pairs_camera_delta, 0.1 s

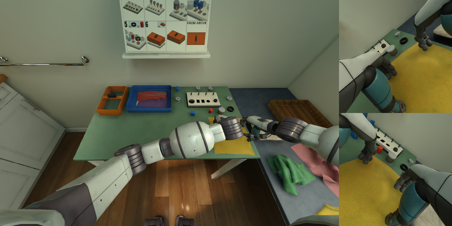R 466 116 743, 0 61 79, -12 -79 61, 77, tips 21 9 154, 30 107 155, 6 107 155. L 297 111 748, 1 61 79, -20 78 -60, 77, tips 21 -9 154, 30 -107 155, 6 -107 154. Base. Head 0 52. Camera 693, 0 -61 -79

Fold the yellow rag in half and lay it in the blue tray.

R: position x=+0 y=+0 z=+0 grip=+1 thumb thumb_x=+0 thumb_y=+0 thumb_z=+0 index index_x=+0 index_y=+0 index_z=+0 middle middle_x=+0 middle_y=+0 middle_z=+0 | L: position x=+0 y=+0 z=+0 grip=+1 thumb thumb_x=+0 thumb_y=+0 thumb_z=+0 index index_x=+0 index_y=-1 index_z=+0 middle middle_x=+0 middle_y=+0 middle_z=+0 | base forward=+0 left=+0 turn_left=+0.0
